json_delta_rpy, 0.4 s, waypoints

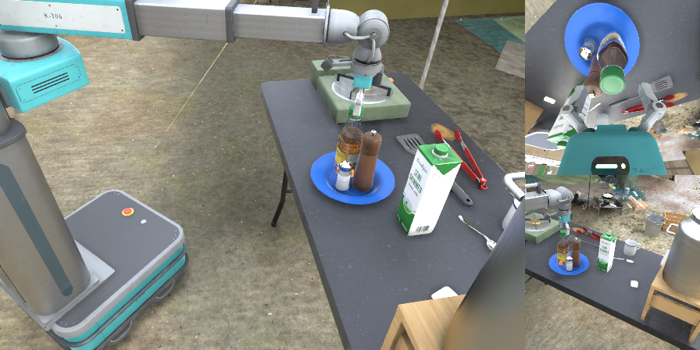R 426 -788 218, 0 0 -100, 95 31 0, 70. Camera -418 -1092 719, 63 44 -64, 58 -81 0

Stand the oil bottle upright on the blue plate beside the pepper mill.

{"arm": {"position": {"x": 0.0, "y": -0.2, "z": 49.3}, "rotation": {"roll": 0.0, "pitch": 0.1, "yaw": 0.0}}}
